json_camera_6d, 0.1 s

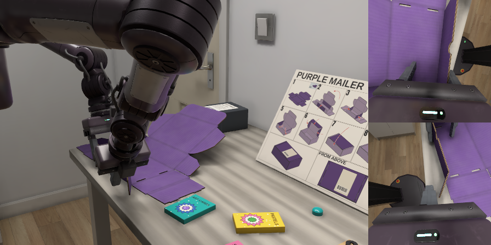R -159 133 888, -27 64 72, 87 -15 47, 0. L -207 100 1080, 20 98 -1, -77 15 -62, 69. Base. Camera 1269, -2 -96 -30
{"right": {"position": [-0.159, 0.133, 0.888], "rotation": [-0.408, -0.752, 0.518, 0.872, -0.152, 0.466], "gripper": 0.000}, "left": {"position": [-0.207, 0.100, 1.080], "rotation": [0.609, -0.129, -0.783, -0.769, 0.149, -0.622], "gripper": 0.069}, "base": [0.000, 0.000, 0.000]}

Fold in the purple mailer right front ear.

{"right": {"position": [-0.159, 0.136, 0.891], "rotation": [-0.432, -0.756, 0.491, 0.852, -0.163, 0.497], "gripper": 0.000}, "left": {"position": [-0.207, 0.110, 1.084], "rotation": [0.614, -0.129, -0.779, -0.769, 0.124, -0.627], "gripper": 0.070}, "base": [0.000, 0.000, 0.000]}
